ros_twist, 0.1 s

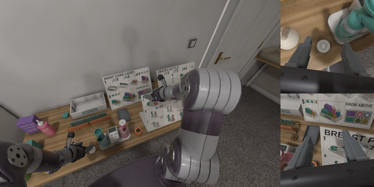R 442 -272 317, 73 26 -63, 34 -94 1, 58. L 361 180 124, 48 -31 -82, -54 -84 1, 59. Base. Camera 16 -31 815, 65 -26 -71, -38 -93 0

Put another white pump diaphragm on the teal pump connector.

right_twist: {linear: {x: 0.000, y: 0.000, z: 0.000}, angular: {x: 0.00, y: 0.00, z: 0.00}}
right_gripper: {position: 0.058}
left_twist: {linear: {x: -0.009, y: 0.015, z: -0.091}, angular: {x: 0.01, y: 0.01, z: 0.11}}
left_gripper: {position: 0.059}
cmd_vel: {linear: {x: 0.000, y: 0.000}, angular: {z: 0.00}}
